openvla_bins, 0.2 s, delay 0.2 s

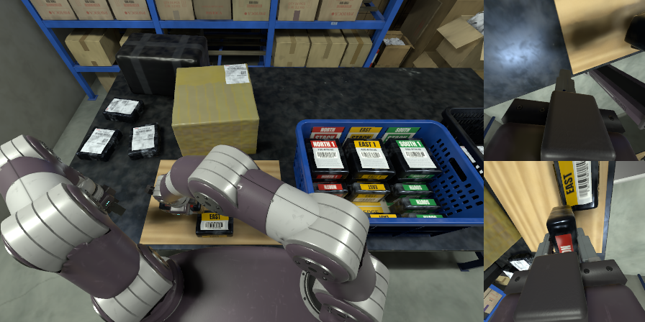R -184 148 773, 1 35 94, -3 94 -35, 48. L -440 180 807, 22 56 80, 87 25 -42, 0. Base. Head 0 55. Camera 906, 0 -57 -82

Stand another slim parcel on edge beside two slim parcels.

162 117 117 126 128 127 116 128 128 128 128 128 128 0 128 128 128 128 128
